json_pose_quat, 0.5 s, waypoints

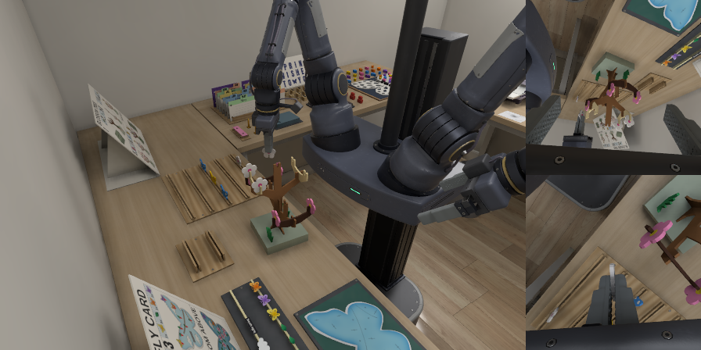R 304 -186 196, 0 0 -100, 76 65 0, 4. L 282 328 314, 18 -66 -73, 97 26 0, 110. Base. Camera 816 547 731, -45 -68 -58, -82 57 -4
{"right": {"position": [0.304, -0.186, 0.196], "rotation": [0.001, 0.416, 0.909, -0.002], "gripper": 0.004}, "left": {"position": [0.282, 0.328, 0.314], "rotation": [0.291, 0.565, 0.739, -0.224], "gripper": 0.110}, "base": [0.000, 0.000, 0.000]}

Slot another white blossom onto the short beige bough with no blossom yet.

{"right": {"position": [0.309, -0.108, 0.258], "rotation": [0.001, 0.204, 0.979, -0.001], "gripper": 0.000}}
